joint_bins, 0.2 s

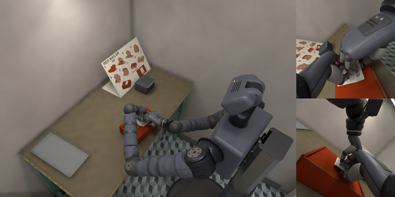R joints 25 6 -63 108 -37 -74 58, 518 71 916, 59 5 -81, 80 12 59, 11, tips 16 32 124, 21 58 125, 4 57 125, -12 56 122, -27 58 109. L joints 51 28 -48 89 73 -73 -35, 561 68 907, 4 -1 -100, -23 97 -2, 14, tips 14 -34 122, 21 -61 124, 4 -65 124, -12 -62 122, -27 -64 109. Torso joints 704. Base. Camera -58 681 2019, 47 -50 -73, -72 -70 2

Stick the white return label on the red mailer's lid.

132 122 135 129 150 111 119 47 128 127 128 128 128 128 128 128 128 128 128 128 128 130 128 128 128 128 127 128 128 128 64 128 128 128 128 128 128 128 128 128 128 128 128 128 128 128 128 128 128 128
